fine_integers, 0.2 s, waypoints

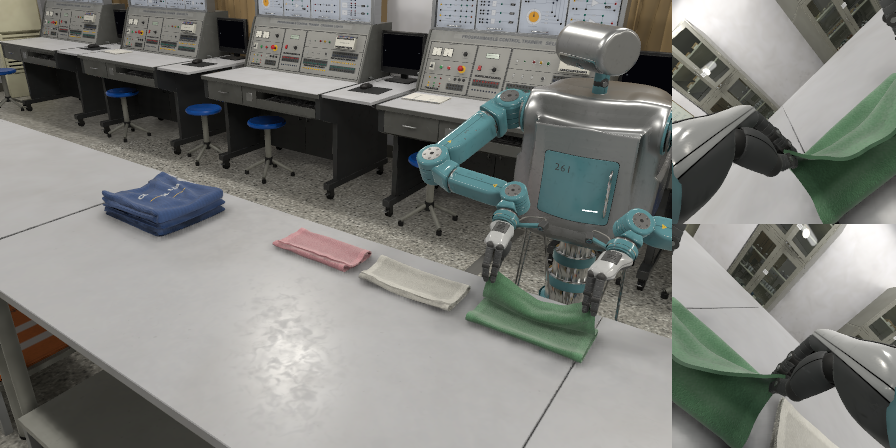R 561 -56 895, 37 2 -93, 93 6 37, 0, tips 16 35 125, 22 49 125, 5 50 127. L 560 173 895, 37 -2 -93, -93 5 -37, 0, tips 15 -37 125, 22 -49 125, 4 -47 126. Base. Camera 1742 376 1598, -72 -55 -42, -61 79 0
56116,-5641,89515,19549,20741,3979,0,1566,3493,12529,2181,4894,12521,550,4999,12656,56014,17314,89470,-19571,20755,-4012,0,1503,-3719,12478,2172,-4894,12524,351,-4710,12563,0,0,0

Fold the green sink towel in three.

56792,-5728,89148,20130,21181,3046,0,1927,7253,10644,1744,2468,11147,486,3535,11833,56598,17398,89118,-20183,21183,-3161,0,1982,-7317,10615,1781,-2533,11257,558,-3448,11804,42,0,0
